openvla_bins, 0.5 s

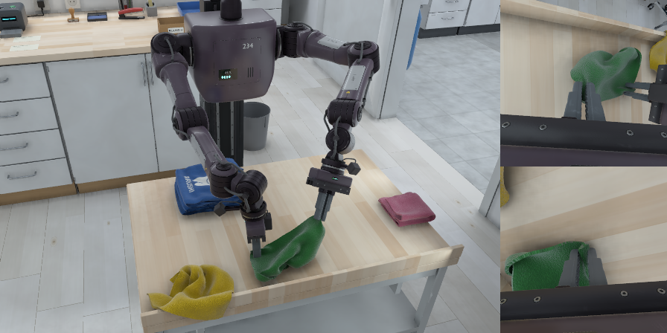R 18 229 1257, 7 86 51, -8 -50 86, 11. L 188 132 1242, -26 97 3, -91 -23 -35, 5. Base. Camera 1713, 2 -82 -56

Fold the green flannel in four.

128 128 126 129 128 129 11 128 128 128 128 128 128 15 128 128 128
